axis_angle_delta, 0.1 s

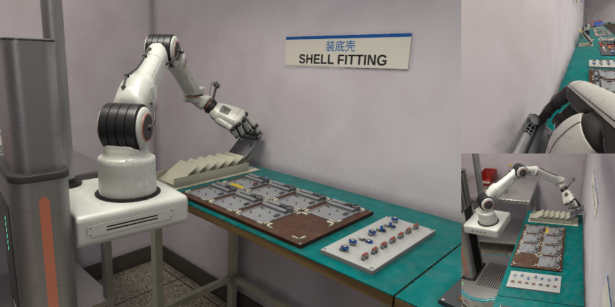R 756 360 134, 65 7 -75, 17 -98 6, 59, tips 22 11 177, 22 121 178, 9 62 91, -14 58 81, -31 59 73. Base. Camera -341 -998 456, 58 78 -23, 81 -59 2

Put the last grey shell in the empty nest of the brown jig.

position: 0.4 -0.1 2.2; rotation: 0.12 -0.99 0.00 4.0; gripper: 4.5; thumb: 0.1 2.1 -0.1; index: 0.1 -2.1 -0.1; middle: 0.0 0.2 -0.2; ring: 0.0 0.2 -0.2; little: 0.0 0.1 -0.1
base: 0.0 0.0 0.0
